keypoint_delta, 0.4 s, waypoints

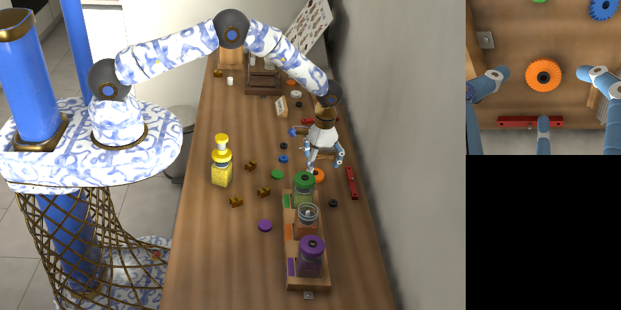R 271 887 1048, 0 100 0, 54 0 84, 91, tips 0 -54 147, 47 27 147, -46 27 147. Base. Camera 943, 1 63 77, 100 -1 0

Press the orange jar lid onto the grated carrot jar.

R500504500498501496503501504t500500500i500500500m500500500 B500500500
